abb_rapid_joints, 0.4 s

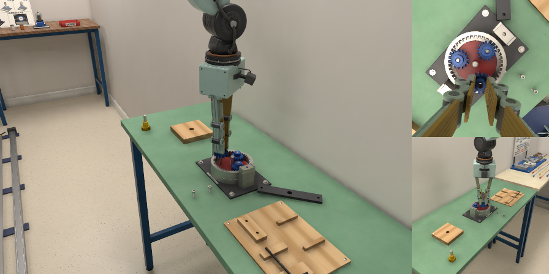R joints 15 42 101 0 37 -133, 789 -208 105, 0 0 -100, -89 -46 0, 19. Torso joints 155. Base. Camera 256 -854 575, 52 71 -47, 80 -59 0
MoveAbsJ [15.4,41.6,101.0,0.1,37.3,-132.8], vmax, fine, tool0;
g_MoveTo 18.5;
Set_torso [155.0];
Set_base [0.0,0.0,0.0];

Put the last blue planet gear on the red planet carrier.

MoveAbsJ [15.4,42.1,101.2,0.1,36.6,-132.8], vmax, fine, tool0;
g_MoveTo 0.0;
Set_base [-0.1,0.0,0.0];
